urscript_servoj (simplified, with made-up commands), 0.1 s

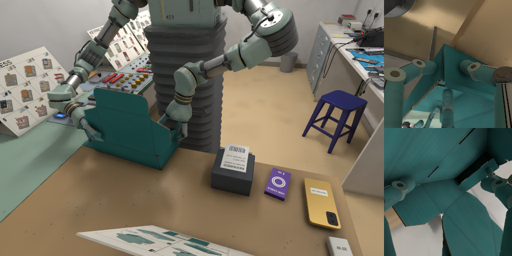R joints 26 40 -34 74 132 -75 -84, 502 -188 65, 18 87 -45, -21 48 85, 105, tips 0 -60 146, 52 30 147, -52 30 147. L joints 79 28 -119 112 68 -57 -9, 427 58 53, 17 -27 -95, 57 81 -13, 47, tips 0 29 146, 23 -14 145, -33 -19 146. Torso joints 485. Base. Camera 984 330 555, -75 -26 -61, -29 95 -4
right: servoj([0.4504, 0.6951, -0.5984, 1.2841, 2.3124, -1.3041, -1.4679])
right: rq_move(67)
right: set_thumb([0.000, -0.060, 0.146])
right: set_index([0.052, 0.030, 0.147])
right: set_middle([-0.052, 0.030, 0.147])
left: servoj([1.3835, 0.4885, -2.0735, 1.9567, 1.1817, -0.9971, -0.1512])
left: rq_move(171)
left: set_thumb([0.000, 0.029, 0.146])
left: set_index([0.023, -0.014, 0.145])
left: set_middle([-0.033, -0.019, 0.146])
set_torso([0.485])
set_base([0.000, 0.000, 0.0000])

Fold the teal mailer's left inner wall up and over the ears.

right: servoj([0.4515, 0.6907, -0.6005, 1.2710, 2.3145, -1.3116, -1.4723])
right: rq_move(56)
right: set_thumb([0.000, -0.071, 0.145])
left: servoj([1.4187, 0.4118, -2.1064, 1.8881, 1.3433, -1.0568, -0.1149])
left: rq_move(204)
left: set_thumb([0.000, 0.027, 0.145])
left: set_index([0.021, -0.012, 0.145])
left: set_middle([-0.028, -0.016, 0.145])
set_base([0.000, 0.000, -0.0002])
